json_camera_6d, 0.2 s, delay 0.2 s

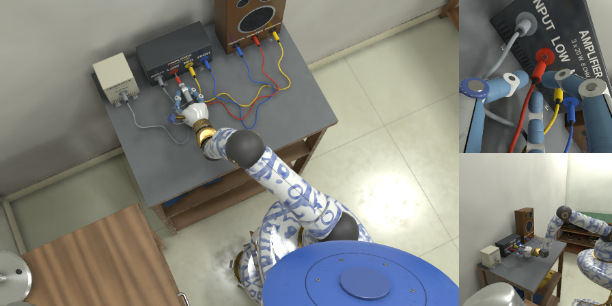R -154 -208 1653, -42 -79 45, 74 -59 -33, 19, tips 0 -18 146, 14 8 145, -16 9 146. Base. Camera 1570, 0 -29 -96
{"arm": {"position": [-0.154, -0.208, 1.653], "rotation": [-0.525, -0.196, -0.828, 0.739, -0.587, -0.330], "gripper": 0.019, "thumb": [0.000, -0.018, 0.146], "index": [0.014, 0.008, 0.145], "middle": [-0.016, 0.009, 0.146]}, "base": [0.000, 0.000, 0.000]}

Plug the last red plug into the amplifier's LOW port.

{"arm": {"position": [-0.153, -0.207, 1.654], "rotation": [-0.523, -0.191, -0.830, 0.743, -0.580, -0.334], "gripper": 0.020, "thumb": [0.000, -0.018, 0.147], "index": [0.015, 0.009, 0.146], "middle": [-0.015, 0.009, 0.146]}, "base": [0.000, 0.000, 0.000]}
